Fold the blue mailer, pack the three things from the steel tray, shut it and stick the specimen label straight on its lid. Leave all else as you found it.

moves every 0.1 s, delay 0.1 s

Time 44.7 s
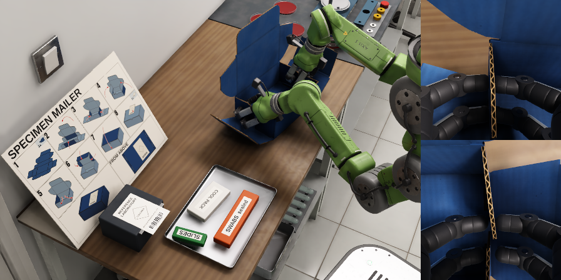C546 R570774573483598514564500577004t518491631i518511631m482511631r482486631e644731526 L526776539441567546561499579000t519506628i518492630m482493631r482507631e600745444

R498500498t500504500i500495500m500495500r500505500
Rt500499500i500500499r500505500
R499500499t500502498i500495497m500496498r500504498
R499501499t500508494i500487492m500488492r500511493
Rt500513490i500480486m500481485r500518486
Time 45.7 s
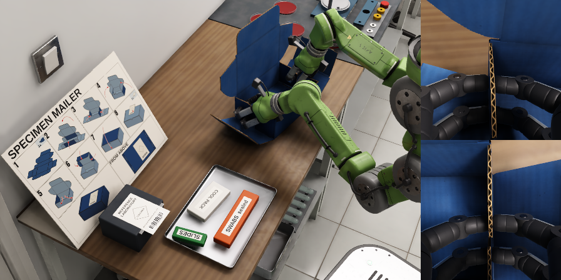C546 R569774572477595519564500577000t518494631i518507631m482506629r482491629e648734523 L526776539441567546561499579000t519506628i518492630m482493631r482507631e600745444

R498510500509500511500 L502508498498501498500t500502500i500499500m500499500
R499510500509500511500 L501505498498501498500t500502500i500498500m500498500r500502499
R500509500506500507500 L500501499499501498500t500503500i500498499m500498500r500502499
L500497498499501498500t500506501i500495500m500492500r500507500
L502488495498501498500t500508502i500492500m500488500r500509500
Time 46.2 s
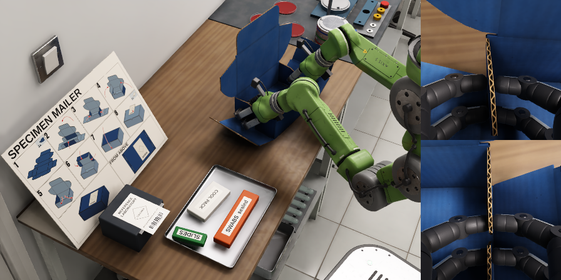C546 R568775573461586532564500577000t518494631i518507631m482507628r482491628e658740517 L526776538445571544562500579004t519509628i518489631m482491631r482510631e599744445

L506478491498502497500t500502502i500498500m500496500r500503500
L510470489496502496500t500505502i500495500m500495500r500505500
L512465487494502494500t500506501i500495500m500496499r500505499
L511460483491501490500
L509458478488500486500
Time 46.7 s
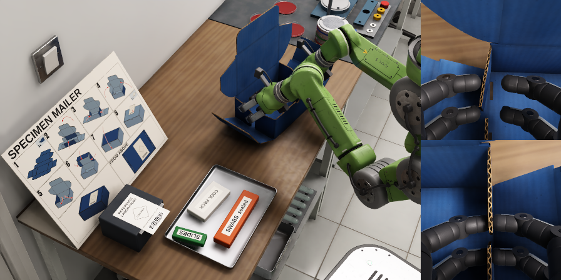C546 R568775573461586532564500577000t518494631i518507631m482507628r482491628e658740517 L531764533451577541564500577021t519518630i518481631m482481631r482519631e599741445

L504458473486499485500m500499500
L500462472487499485500
L499477482492500490500
L499492493
hold
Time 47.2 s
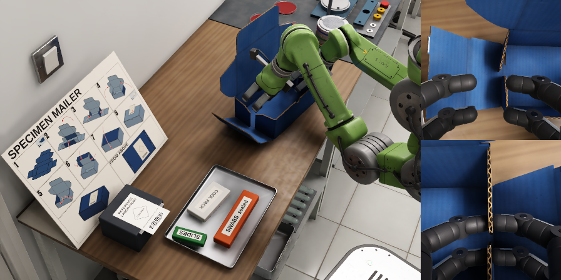C546 R568775573461586532564500577000t518494631i518507631m482507628r482491628e658740517 L534745520470592525564500576026t519521630i518479631m482479630r482521630e592728453

hold
hold
hold
L499500501
L498501502
hold
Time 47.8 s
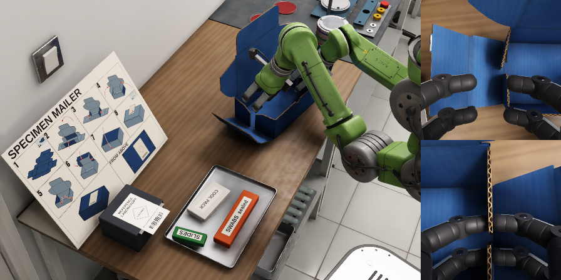C546 R568775573461586532564500577000t518494631i518507631m482507628r482491628e658740517 L533745520471593524564500577026t519521631i518479631m482479630r482521630e591728453

hold
hold
L485505487501500497500t500497500i500503500m500503500r500497500
L470509473501500494500t500497499i500504498m500503499r500497499
L463510467502500492500t500498500i500502500m500501500r500499500
L463511467502501492500t500499499i500503499m500502499r500498499
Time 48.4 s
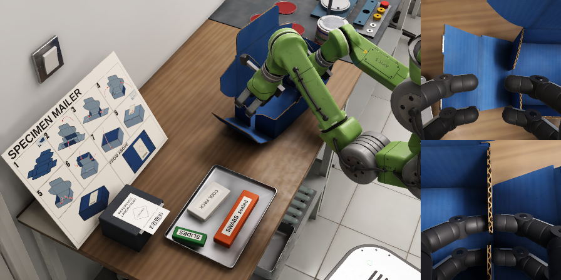C546 R568775573461586532564500577000t518494631i518507631m482507628r482491628e658740517 L527747515475593525564497577022t519519630i518481630m482481630r482519630e589728452

L466513469503501490500t500496498i500506497m500506497r500494497
L470515473504501487500t500501500i500501500m500501500r500499500
L475519478504502485500t500498500i500503499m500504499r500496499
L481523484504502485500t500505501i500494502m500494502r500506502
L490526492505501487500t500510502i500488502m500489502r500511502
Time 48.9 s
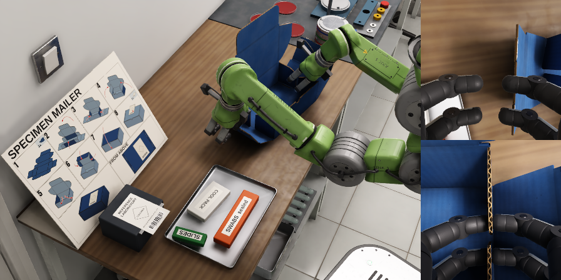C546 R568775573461586532564500577000t518494631i518507631m482507628r482491628e658740517 L511755499497595532563477574017t519517629i518485629m482484629r482516629e577726449

L499525500506501489500t500513502i500485502m500485502r500515502
L509515509506501492500t500509501
L516503518506500494500i500494500r500507500
L519497522505500496500r500503500
L519495522504500497500t500501499r500501500
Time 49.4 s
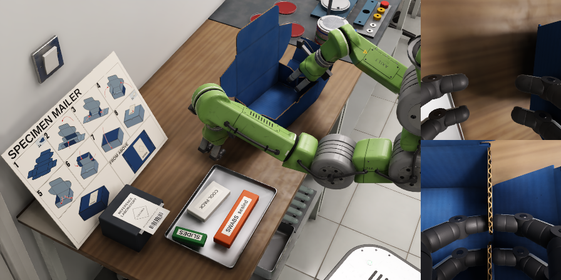C546 R568775573461586532564500577000t518494631i518507631m482507628r482491628e658740517 L513764503516589543558457569045t519531631i518470631m482470631r482531631e573728449

L519494521503500498500
L519494521503500498500
L518492521502500498500
L517490521502500498500
L518491521
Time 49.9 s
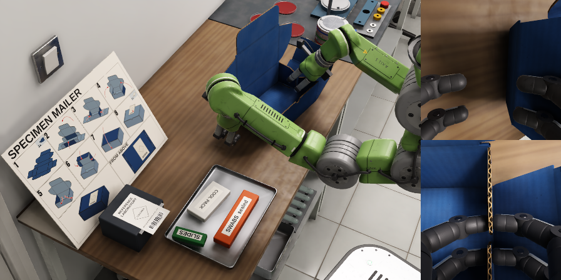C546 R568775573461586532564500577000t518494631i518507631m482507628r482491628e658740517 L522761513519586547557452567046t519531630i518469631m482469631r482531631e576729451

L518493522
L519496522
L519499522
L517503520499500501500
L514506518497500503500
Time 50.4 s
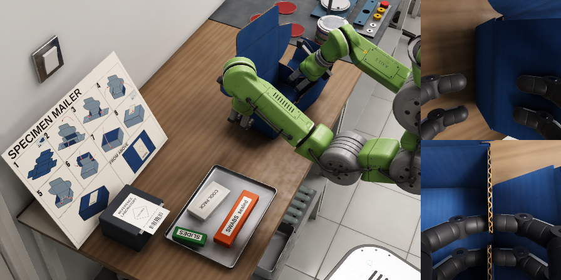C546 R568775573461586532564500577000t518494631i518507631m482507628r482491628e658740517 L532758525520586547556450566046t519531630i518469631m482469631r482531631e579730454

L511509515495499505500
L509511512495499507500t500498501i500503500m500503500r500498501
L507514510495499509500t500500501i500502499m500502499r500499500
L504516509494498511500t500496499i500508498m500508498r500494499
L500517506495498513500t500493498i500511497m500511497r500491498
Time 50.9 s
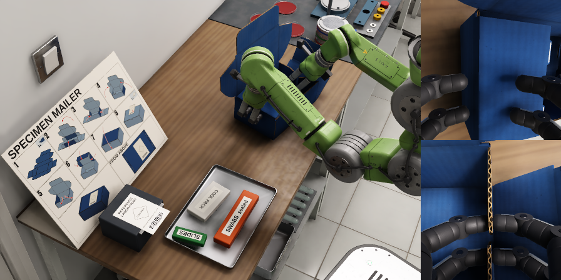C546 R568775573461586532564500577000t518494631i518507631m482507628r482491628e658740517 L537762532510591541560462570044t519530631i518471631m482471631r482527629e583732457

Rt500510492i500483488m500484492r500515492 L497518504497497515500t500494498i500508498m500509498r500493499
Rt500504498i500494497m500494498r500506498 L496520504498497516500t500499500i500502500m500505500r500497501
Rt500499500i500500499m500499500r500500501 L496519504497498518500m500503500
Rt500499500i500501500m500501500r500499501 L495516504498498519500i500501500m500503500r500499501
R501507500500501501500t500498500i500502500m500502500r500498500 L495513503500498519500t500500499m500503499r500498500
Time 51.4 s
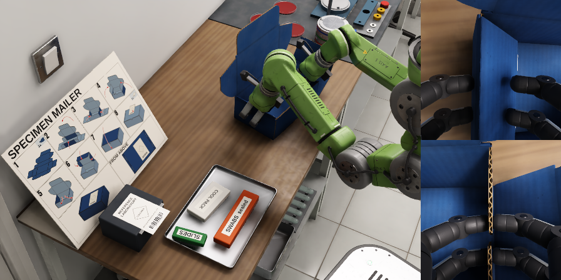C546 R568775573461586533564500577000t518493631i518508631m482507628r482491628e658740517 L535771534483593534564485575032t519525630i518477629m482476629r482523628e590736455

Rt500497500i500502500m500503500r500498500 L496509500502499514500t500495499i500506499m500508499r500493499
R502501499t500503499i500496498m500500502r500501501 L497505497503500508500t500494499i500507499m500508499r500492499
Rt500509495i500487493m500492497r500509497 L497504496503500505500t500495499i500507498m500508498r500491498
Rt500513492i500481488m500485492r500516491 L497505496503500505500t500497499i500506498m500507498r500491497
L496505496504500505500i500506498m500506498r500490497
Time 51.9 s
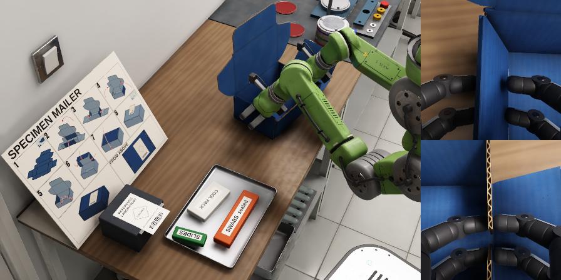C546 R569777573461586533565501576000t518493630i518508630m482507628r482491629e659740516 L533774534463586535565497576023t519520629i518481628m482481628r482522629e596740449

L496505496503500504500t500498500i500505498m500506499r500490497
Rt500511492i500482488m500485491r500515491 L497508497502500503500t500498500i500505498m500505499r500490497
Rt500513491i500480486m500484489r500517489 L498511497t500499499m500504499r500491497
Rt500513490i500480485m500483488r500517488 L499513498
L500513498i500502500r500494498
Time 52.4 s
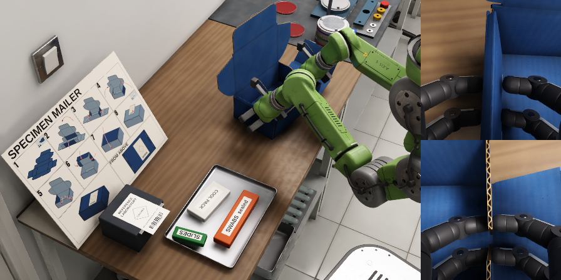C546 R569777573461586533565501576000t518494630i518508630m482507628r482492629e659740516 L531776533458582539565497576015t519517628i518487626m482486627r482517627e598742446

L500514498
L500518498
L500521498t500493500i500508499m500509499r500491499
L500523498t500495501i500505500m500507500r500494500
L500522498501500501500t500496500i500506499m500507499r500494499
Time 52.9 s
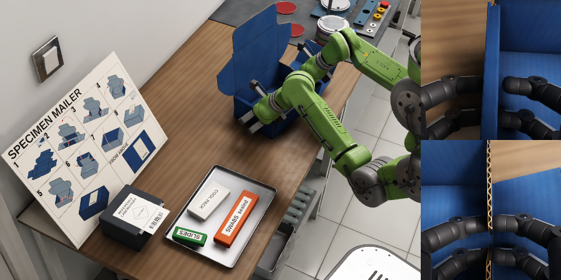C546 R569777573461586533565501576000t518494630i518508630m482507628r482492629e659740516 L531778533459583538565497576012t519516627i518488627m482487627r482511626e598742447

Li500504499m500506498r500496499
L499522498t500501500m500505498
Lt500501501i500503500m500504499r500497500
L499521498t500501501r500498500
L499520498t500501501i500502500m500503500
Lr500499500
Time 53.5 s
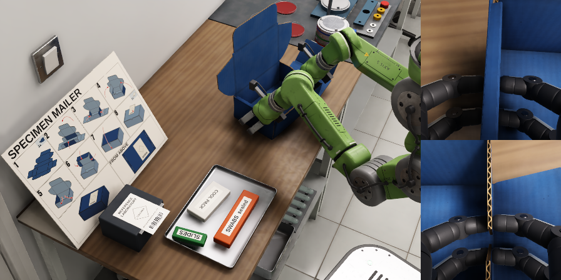C546 R569776573461586533565501576000t518494630i518508630m482506628r482492629e659740516 L531778533460584537565497576010t519514628i518488628m482487628r482511628e597742447

L499519499i500501500m500502500
Lt500500502i500498503m500499503r500503503
Li500497504r500504504
Li500498504m500499503r500504504
Li500499502r500501501
R497501501 Li500501500m500501501
R496501502 Li500501499r500499499
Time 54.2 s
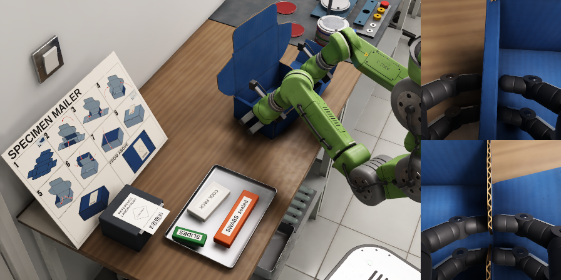C546 R569777573461586533565501576000t518494630i518508630m482507628r482492629e658740516 L532778533461584537565497576013t519514630i518485632m482484632r482515632e597742447

hold
Li500501498m500502499
hold
Lm500503498
L498518498i500502499
L498515498
L498511498m500503498
R498501501 L498507499
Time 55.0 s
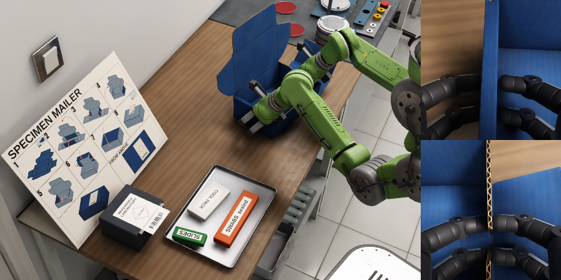C546 R568777573461586533565501576000t518494630i518508630m482507628r482492629e658740517 L532778533460584537565497576012t519514630i518485631m482485632r482514631e597742447

L498503499
L499499499m500503498
L499497499t500498500i500501500m500502499r500497500
L499496499t500495500i500501500m500501499r500499500
L500496499i500499500
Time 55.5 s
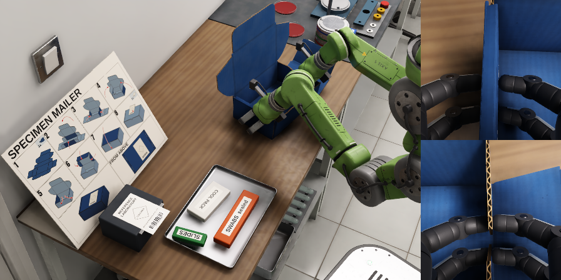C546 R568777573461586533565500576000t518494630i518508630m482507628r482492628e658740517 L531778533459583538565498576012t519514631i518486631m482485631r482515631e598742446

L501496499t500500499i500503498m500504498r500496498
L500497499t500498497i500508496m500509496r500492496
Rt500512491i500480486m500483487 L500497499t500494495i500512494m500513493r500488494
Lm500512493r500490494
L501502500r500492495
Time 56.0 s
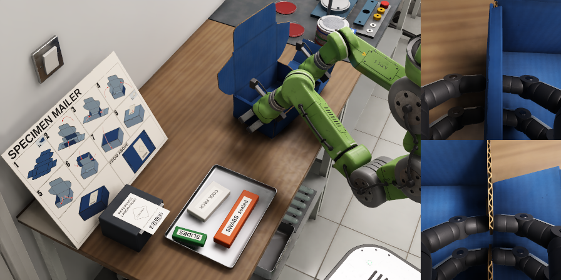C546 R568777573461586533565501576000t518494630i518508630m482507628r482492628e658740517 L531776533458582538565498576005t519511629i518489629m482488630r482509629e598742446

L501506500
L501509500
L501510499
L501514499m500510495
L502518499
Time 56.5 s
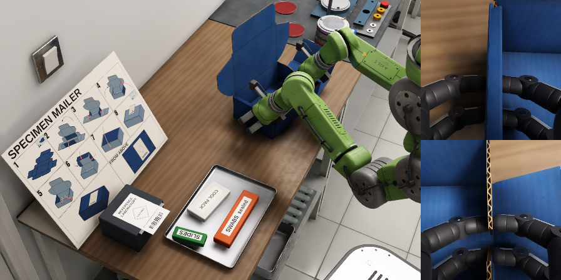C546 R568777573461586533565500576000t518494630i518508630m482507628r482492628e658740517 L531778533458582539565497576005t519510629i518489629m482489629r482510629e598742446

L502522499
L502525499t500496498i500507497m500508497r500493497
L502525498t500499499i500503499m500503499r500498499
L501525498t500501500i500500501m500500501r500501500
L501523498t500501500i500499500m500499500
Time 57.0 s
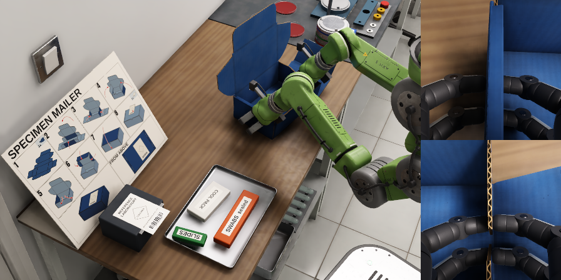C546 R568777573461586533565500576000t518494630i518508630m482507628r482492628e658740517 L531778533459582539566497575005t519511629i518489628m482488629r482510628e598742446

Li500499500r500501500
L500521499
hold
hold
L499516499t500501500
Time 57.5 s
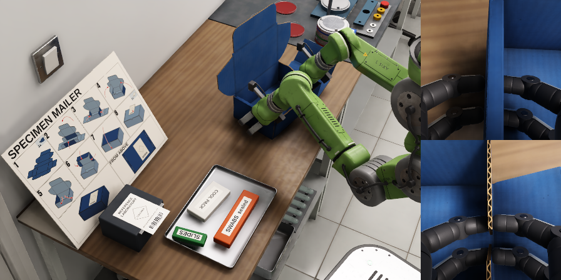C546 R568777573461586533565500576000t518494630i518508630m482507628r482492628e658740517 L531779533461584538566496575008t519512629i518487629m482487629r482511629e597742447

L499511499
L499507499m500501499
Rt501512491m500482486 L500503499i500501500
L500499499t500499500m500502499
L500496500t500498502i500501502m500499501r500502502
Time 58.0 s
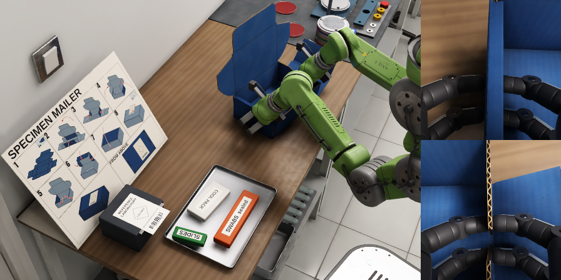C546 R568777573461586533565500576000t519494630i518508630m482507628r482492628e658740517 L531778533460583538565497576009t519513629i518488629m482487629r482512629e598742446

L501495500t500496502i500503502m500498502
L501496499t500501501i500504501
L501497499t500499498i500504497m500504498r500496498
L501497499t500495496i500508494m500509496r500491496
L501497499t500491495i500511492m500512494r500488494
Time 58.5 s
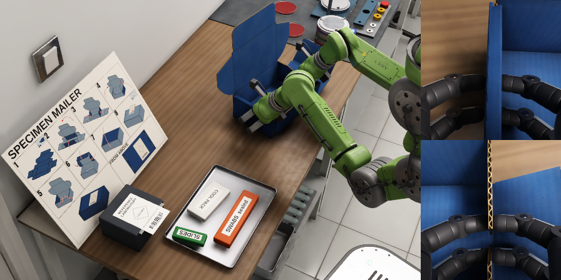C546 R568777574461586533565500576000t519494630i518508630m482507628r482492628e658740517 L531776533458582539565497576006t519511630i518489630m482488629r482510629e598742446

Lt500493496r500492495
L500501500r500493496
L500505500
L501508500
L501509500m500509495
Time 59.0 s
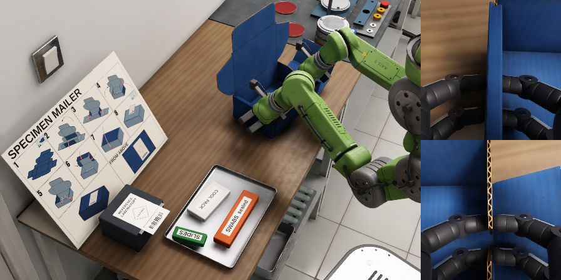C546 R568777573461586533565500576000t519494630i518507630m482507628r482492628e658740517 L531778533458582539565497576005t519510629i518489630m482489629r482510629e598742446

L501511499
L501515499
L501518499r500491495
L501522499
L501526499
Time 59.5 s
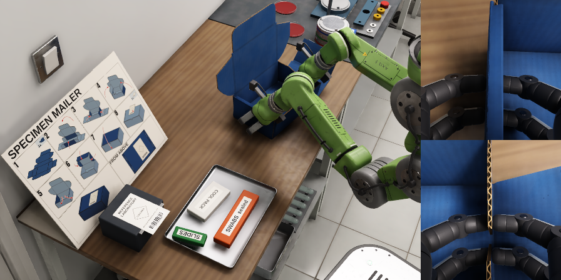C546 R568777573461586533565500576000t519494630i518508630m482507628r482492628e658740517 L531778533458582539566497575005t519510629i518489629m482488628r482510628e598742446

L501528498t500496498i500507497m500507497r500494497
L501529498t500499499i500503499m500503499r500498499
Lt500501500i500500501m500500501r500500501
L501527498i500499500m500499500r500501500
Lt500501500r500501500
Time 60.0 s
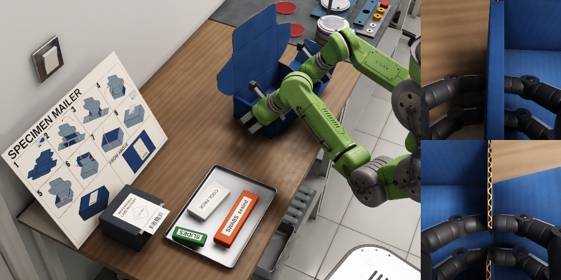C546 R568777573461586533565500576000t519494630i518508630m482507628r482492628e658740517 L531779533461583539566496575007t519511629i518489629m482488629r482510628e597742447

L500524499
L499524499
hold
hold
R498502501501500501500 Lt500500501m500501500
R498503501 Li500501500
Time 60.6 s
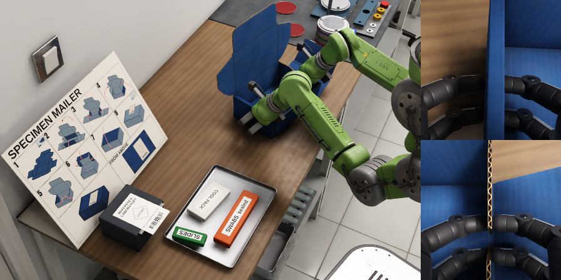C546 R568777573461586533565500576000t519494630i518508630m482507628r482492628e658740517 L531779533462584538566496575009t519512629i518488629m482486629r482511628e597742447

R498504501501500501500
R498505501501500502500
R499506500501499502500 Lt500500499m500502499
R499507500501499502500
R499508500501500501500
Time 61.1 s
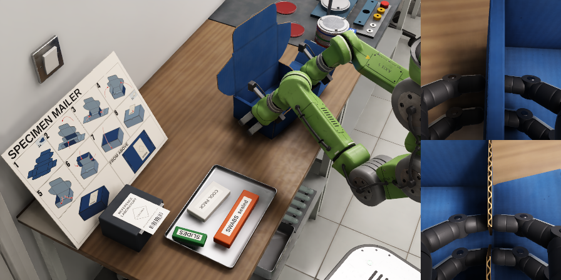C546 R568777573458583535565500576000t519494630i518508630m482507628r482491628e660741516 L531779533462584538566496575009t519512629i518488629m482487629r482511628e597742448

R499509500501500501500
hold
hold
hold
L498511501502500505500i500502500m500502499
L496500502502501505500t500502500i500499500m500499499r500502500
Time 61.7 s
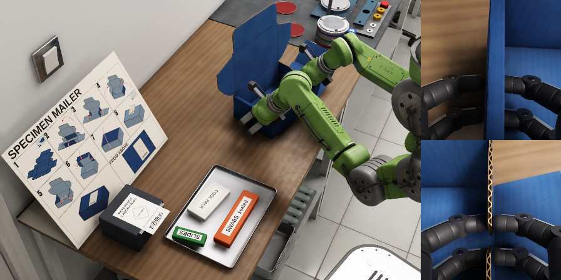C546 R568777573457582537565500576000t519494630i518508630m482507628r482491628e661742515 L531779533462584538566496575009t519513629i518488629m482487629r482511628e597742448

L496496503t500507501i500492500m500493500r500509501
L497495503t500507501i500490500m500490501r500511501
Rt499512492i501480487m501482485 L499496501t500505501i500493501m500493502r500507502
L500496500t500503501m500498502
hold
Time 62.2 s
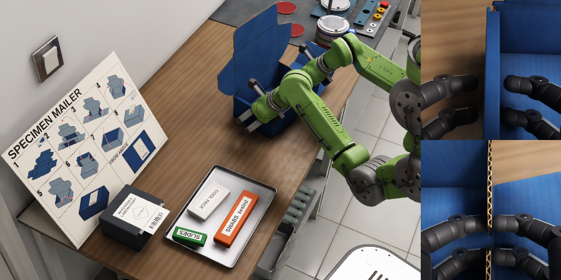C546 R568777573456582537565500576000t519494630i518508630m482506628r482491629e662742515 L530777534459582539567497575024t519519630i518480630m482479629r482521630e597742447

hold
hold
hold
L500503500t500496500i500502500m500503500r500497500
L500506500t500493500i500505500m500505500r500495500
L500507500m500505500r500495500
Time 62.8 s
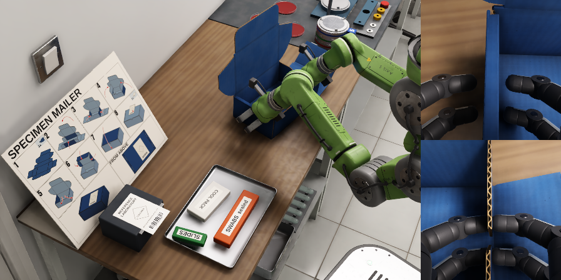C546 R568778573456582537565500576000t518494630i518508630m482506628r482491629e662742515 L530777534459582540567498575025t519520631i518479630m482480631r482521631e598742447

L499506500i500505500m500505500r500495500
L499508499t500498500i500505500m500505500r500495500
L500509499499500501500t500498500i500505500m500505500r500495500
L500509499t500497500i500505500m500505500r500495500
Rt500509495i501485491m501486489r501514491 Lt500497500i500505500m500500499r500495500
